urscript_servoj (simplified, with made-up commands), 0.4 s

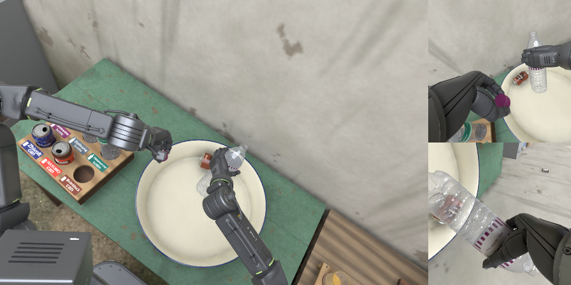R joints 75 40 -70 116 32 -62 -14, 596 -76 275, 82 -27 -50, 30 95 -2, 60, tips 14 2 106, 17 76 107, 4 72 106, -10 72 103, -23 73 92. L joints 139 40 -111 118 99 -69 89, 455 82 361, -9 -25 -96, -98 -14 12, 23, tips 12 -20 104, 17 -56 105, 4 -57 105, -11 -51 102, -23 -53 92. Torso joints 663. Base. Camera 141 -131 1119, 49 14 -86, 54 -82 18
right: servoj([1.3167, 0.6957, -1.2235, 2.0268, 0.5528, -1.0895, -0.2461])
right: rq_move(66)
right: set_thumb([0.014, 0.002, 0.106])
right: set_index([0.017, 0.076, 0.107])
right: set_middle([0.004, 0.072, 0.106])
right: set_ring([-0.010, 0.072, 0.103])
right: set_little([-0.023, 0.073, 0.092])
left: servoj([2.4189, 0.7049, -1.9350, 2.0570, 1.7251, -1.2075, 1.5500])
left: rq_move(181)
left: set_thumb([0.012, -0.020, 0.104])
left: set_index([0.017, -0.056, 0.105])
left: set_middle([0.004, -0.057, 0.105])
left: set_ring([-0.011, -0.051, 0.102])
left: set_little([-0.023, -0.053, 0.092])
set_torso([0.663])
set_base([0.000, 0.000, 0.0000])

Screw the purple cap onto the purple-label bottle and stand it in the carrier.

right: servoj([1.3702, 0.6630, -1.3340, 2.1253, 0.4406, -1.1047, -0.4334])
right: rq_move(113)
right: set_thumb([0.012, 0.021, 0.107])
right: set_index([0.018, 0.068, 0.107])
right: set_middle([0.004, 0.062, 0.105])
right: set_ring([-0.010, 0.069, 0.103])
right: set_little([-0.023, 0.074, 0.092])
left: servoj([2.5598, 0.7234, -2.0127, 1.9771, 1.8282, -1.2414, 1.7838])
left: rq_move(230)
left: set_thumb([0.013, -0.039, 0.099])
left: set_index([0.016, -0.044, 0.102])
left: set_middle([0.004, -0.049, 0.102])
left: set_ring([-0.011, -0.052, 0.102])
set_base([0.000, 0.000, -0.0003])
